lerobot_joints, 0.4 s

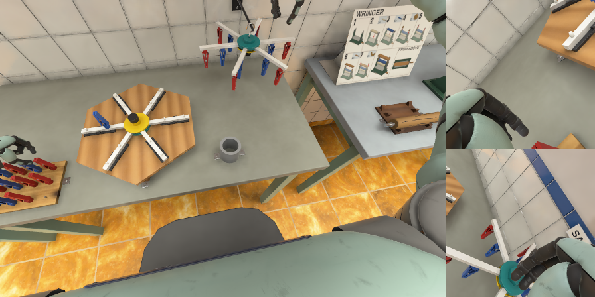R joints 78 69 -47 85 117 -86 24, 581 -265 352, 0 0 -100, 82 57 0, 26, tips 13 20 105, 18 59 105, 3 59 105. L joints 1 60 10 100 79 -73 24, 440 498 101, 0 0 -100, -100 0 0, 12, tips 13 -22 104, 13 -57 105, 5 -37 62. Torso joints 278. Base. Camera 107 -13 587, 46 -11 -88, -19 -98 2
{"right_j1.pos": 78.0, "right_j2.pos": 68.7, "right_j3.pos": -46.6, "right_j4.pos": 84.6, "right_j5.pos": 116.9, "right_j6.pos": -86.0, "right_j7.pos": 23.8, "right_grip.pos": 32, "right_thumb_x.pos": 12.7, "right_thumb_y.pos": 20.0, "right_thumb_z.pos": 104.7, "right_index_x.pos": 17.7, "right_index_y.pos": 58.7, "right_index_z.pos": 105.0, "right_middle_x.pos": 3.1, "right_middle_y.pos": 58.7, "right_middle_z.pos": 105.5, "left_j1.pos": 0.6, "left_j2.pos": 59.8, "left_j3.pos": 10.4, "left_j4.pos": 99.9, "left_j5.pos": 78.9, "left_j6.pos": -73.2, "left_j7.pos": 24.3, "left_grip.pos": 15, "left_thumb_x.pos": 13.0, "left_thumb_y.pos": -22.2, "left_thumb_z.pos": 104.0, "left_index_x.pos": 13.3, "left_index_y.pos": -57.1, "left_index_z.pos": 105.2, "left_middle_x.pos": 5.1, "left_middle_y.pos": -36.5, "left_middle_z.pos": 62.2, "t1.pos": 277.9, "forward.pos": 0.0, "left.pos": 0.0, "turn_left.pos": 0.0}

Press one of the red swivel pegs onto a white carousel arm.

{"right_j1.pos": 78.0, "right_j2.pos": 68.7, "right_j3.pos": -46.6, "right_j4.pos": 84.7, "right_j5.pos": 116.9, "right_j6.pos": -86.0, "right_j7.pos": 23.8, "right_grip.pos": 32, "right_thumb_x.pos": 12.9, "right_thumb_y.pos": 20.4, "right_thumb_z.pos": 104.7, "right_index_x.pos": 17.7, "right_index_y.pos": 58.8, "right_index_z.pos": 105.0, "right_middle_x.pos": 3.2, "right_middle_y.pos": 58.8, "right_middle_z.pos": 105.5, "left_j1.pos": 0.8, "left_j2.pos": 57.1, "left_j3.pos": 8.7, "left_j4.pos": 97.7, "left_j5.pos": 75.8, "left_j6.pos": -70.3, "left_j7.pos": 21.7, "left_grip.pos": 16, "left_thumb_x.pos": 13.1, "left_thumb_y.pos": -22.2, "left_thumb_z.pos": 104.1, "left_index_x.pos": 13.2, "left_index_y.pos": -56.8, "left_index_z.pos": 105.1, "left_middle_x.pos": 5.1, "left_middle_y.pos": -36.6, "left_middle_z.pos": 62.4, "t1.pos": 277.9, "forward.pos": 0.0, "left.pos": 0.0, "turn_left.pos": 0.0}
